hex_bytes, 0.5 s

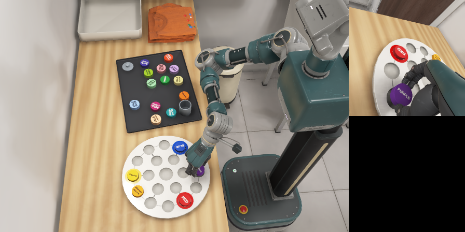R 84 1182 517, 0 100 0, -72 0 -69, 37, tips 16 20 124, 24 73 125, 7 72 125, -10 43 56, -22 42 51. Base. Camera 1232, -1 84 54, 100 1 0

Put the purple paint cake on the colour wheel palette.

8027FE8EC800800800C34800800800800800800800800800800800800800800800800800800
